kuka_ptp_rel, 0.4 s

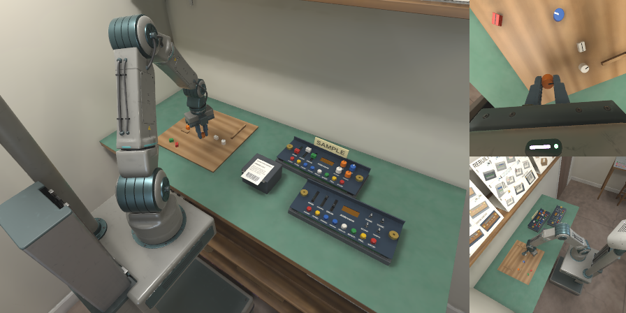R joints -35 32 -13 114 12 35 125, 476 193 102, 0 0 -100, 94 -35 0, 19. Torso joints 596. Base. Camera -137 -483 820, 56 46 -69, 59 -81 -6

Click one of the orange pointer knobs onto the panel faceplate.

PTP_REL {A1 13.28, A2 -2.84, A3 -0.18, A4 5.59, A5 -0.19, A6 -2.73, A7 -16.27}
GRIP(0.0)
